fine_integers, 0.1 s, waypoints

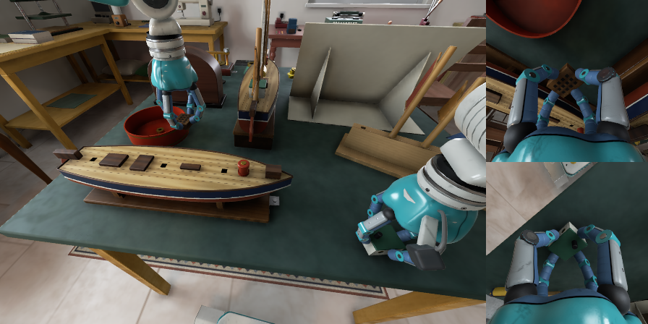R 329 -182 28, 1 0 -100, 96 27 1, 37, tips 0 -25 123, 30 0 124, 0 25 124, -29 0 124. L 485 222 105, 0 0 -100, 100 -4 0, 38, tips 0 25 121, 24 0 122, 0 -26 122, -18 0 119. Base. Head 12 44. Camera 157 17 319, 70 15 -70, 21 -98 0
32851,-18226,2836,19000,24954,74,3701,0,-2507,12310,2952,0,12383,0,2535,12363,-2895,0,12403,48522,22188,10488,22696,21704,27,3782,0,2499,12132,2436,0,12176,0,-2622,12198,-1790,0,11910,0,0,0,2098,7678

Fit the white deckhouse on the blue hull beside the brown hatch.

32858,-18231,2828,19146,24914,168,1863,0,-947,11400,158,0,10818,0,56,10798,-104,0,10836,48522,22184,10486,22745,21681,-25,2341,0,-498,10154,-1558,-100,9081,100,1679,8897,1118,-100,9994,-52,2,0,2100,7673
